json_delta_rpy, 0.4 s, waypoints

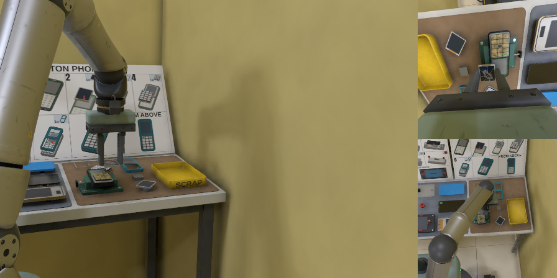R 313 418 60, 0 0 -100, -100 1 0, 35. Camera 95 -636 369, 40 89 -23, 91 -40 5

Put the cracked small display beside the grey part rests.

{"arm": {"position": {"x": 66.3, "y": 9.8, "z": -26.4}, "grip": 0.23}}
